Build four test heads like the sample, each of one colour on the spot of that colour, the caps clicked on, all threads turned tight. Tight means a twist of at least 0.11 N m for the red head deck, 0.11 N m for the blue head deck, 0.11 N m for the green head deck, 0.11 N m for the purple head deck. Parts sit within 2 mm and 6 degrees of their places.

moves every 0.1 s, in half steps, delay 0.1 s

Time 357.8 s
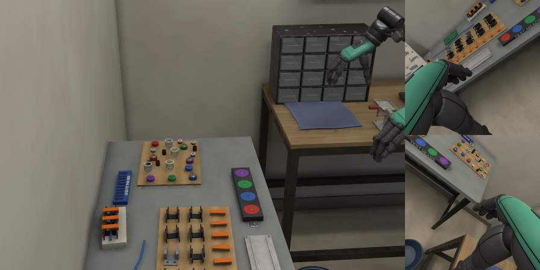C528 R614651620501600500400501490096t515488623i521606624m504606625r487607622l472604602e693639676 L611644497500600500599500510096t515512623i521394624m504394625r487393622l472396602e690640451

hold
R502492500e502490502 L502492500
R502476500e506470502 L502474500e499496514
R502454500500500502500e508450502 L502454500500500502500e497488524
R502442500e508444500 L504444502e498480530
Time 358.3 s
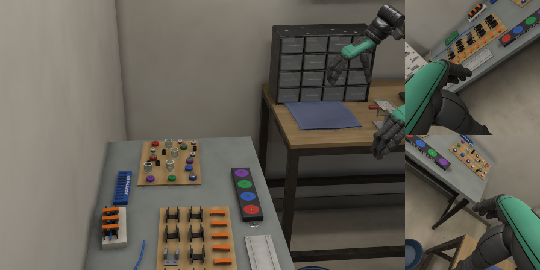C528 R614648620501600500400501490096t515488623i521606624m504606625r487607622l472604602e694637676 L611641497500600500600500510096t515512623i521394624m504394625r487393622l472396602e690639452

R504446500e506446498 L504446500e497474528
R500452500e504448496 L500452500e499472528
R498466500e508450500 L496468500e503476524
R496484500500500498500e508462500 L496486500500500498500e505488520
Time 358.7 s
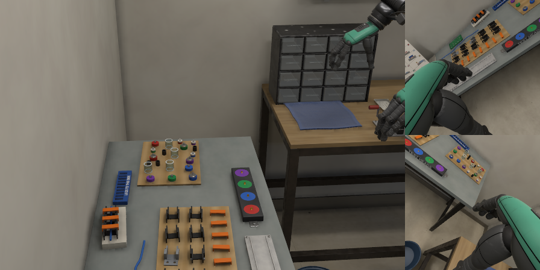C528 R615637620500600500400500490096t515488623i521606624m504606625r487607622l472604602e695626675 L612630497499600500599501510096t515512623i521394624m504394625r487393622l472396602e689634457

R498500500 L498500500e503502514
hold
hold
hold
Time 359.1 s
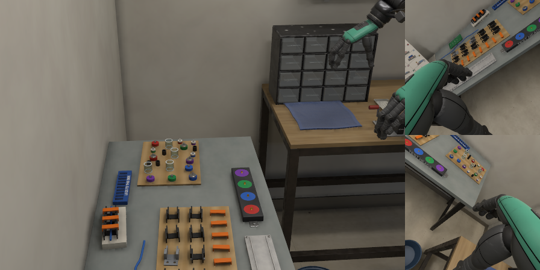C528 R614637620501600500400501490096t515488623i521606624m504606625r487607622l472604602e696621675 L612630497500600500600500510096t515512623i521394624m504394625r487393622l472396602e690633460

hold
hold
B503501502
B508503506
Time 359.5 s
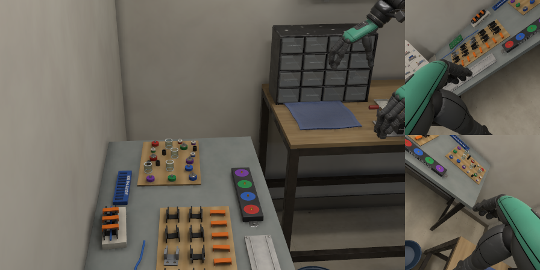C528 R614636620501600500400501490096t515488623i521606624m504606625r487607622l472604602e696621675 L611629497500600500600500510096t515512623i521394624m504394625r487393622l472396602e690633460

B514505511
B519506515
B524508518
B528509521
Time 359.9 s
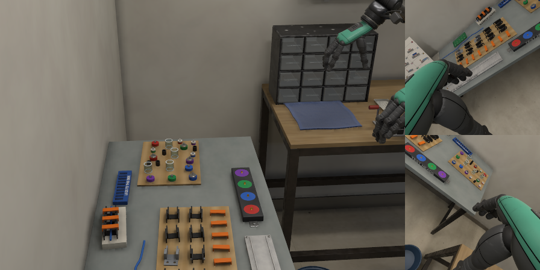C528 R607636613501600500401501487096t515488623i521606624m504606625r487607622l472604602e688621672 L608629490500600500599500513096t515512623i521394624m504394625r487393622l472396602e688633457

B532511524
B535512527
B538513530
B541514532
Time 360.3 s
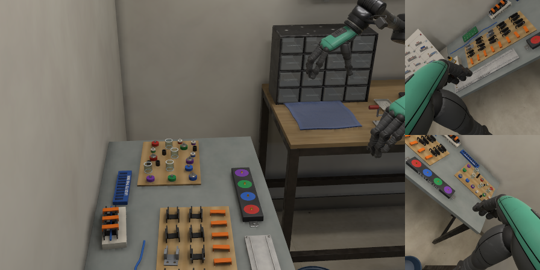C528 R591636597501600500402501480096t515488623i521606624m504606625r487607622l472604602e669621662 L601629475500600500598500520096t515512623i521394624m504394625r487393622l472396602e683633448

B543515533
B544516533
B543515534
B543515534
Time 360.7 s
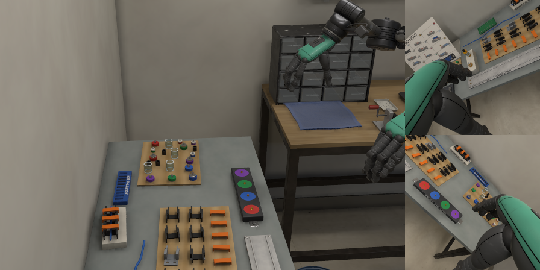C528 R571637575501600500404501471096t515488623i521606624m504606625r487607622l472604602e644621647 L592629454500600500596500529096t515512623i521394624m504394625r487393622l472396602e677633435

B542515533
B541514531
B538513529
B536512527
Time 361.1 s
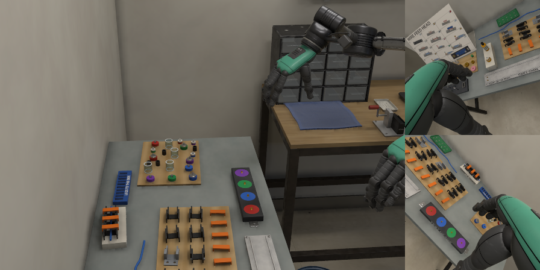C528 R555636551501600500407501463096t515488623i521606624m504606625r487607622l472604602e620621630 L586629433500600500593500537096t515512623i521394624m504394625r487393622l472396602e673633421

B532511525
B528509522
B523508518
B519506514
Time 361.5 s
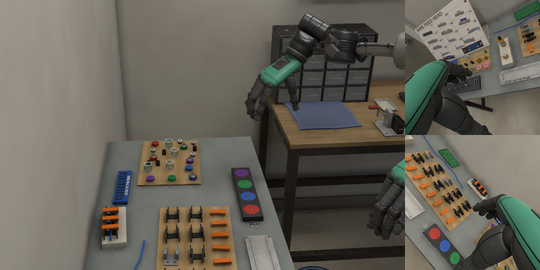C528 R544637532501600501410501457096t515488623i521606624m504606625r487607622l472604602e603621615 L583630416500600500590500544096t515512623i521394624m504394625r487393622l472396602e670633410

B514505510
B508503506
B504501503
B506496501
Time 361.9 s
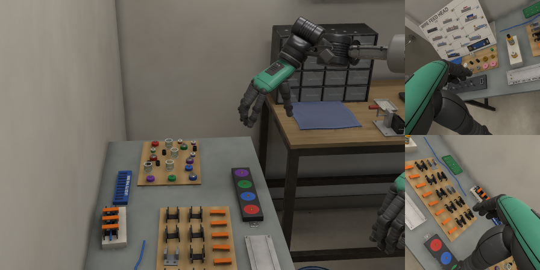C528 R540637525501600501411501454096t515488623i521606624m504606625r487607622l472604602e596621607 L582630410500600500589500546096t515512623i521394624m504394625r487393622l472396602e669633405

B514492500
B523487499
B530483499
B535480499
